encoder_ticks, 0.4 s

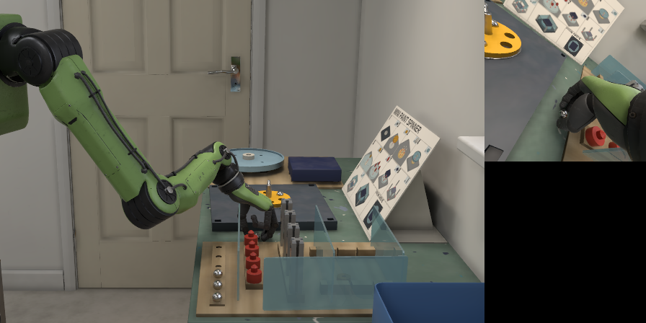R joints 3 34 96 -84 68, 457 -451 17, 0 -1 -100, 42 -91 0, 22, tips 15 28 125, 24 66 126, 6 66 125, -10 40 66. Torso joints 710. Base. Camera -974 -1027 627, 89 38 -27, 40 -92 1
2086,2438,3141,1089,2819,22,15,28,125,24,66,126,6,66,125,-10,40,66,710,0,0,2048

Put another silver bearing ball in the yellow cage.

2086,2438,3141,1089,2819,0,15,35,125,24,58,126,6,59,125,-10,40,66,710,0,0,2048
